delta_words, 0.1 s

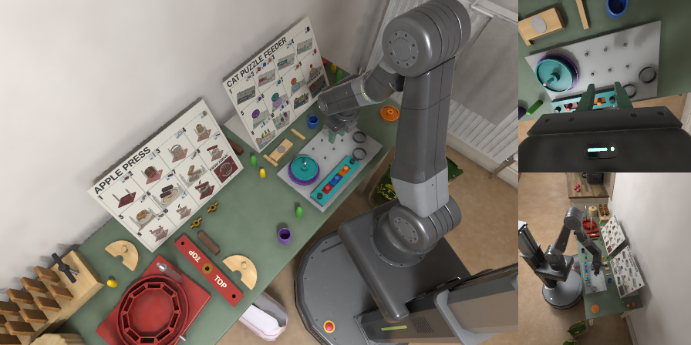R 231 947 615, 0 100 -1, 78 1 62, 36. Base. Camera 1068, -3 89 45, 100 3 0

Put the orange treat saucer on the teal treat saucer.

R right 43 down 5 away 31 tipaway 0 B500500500
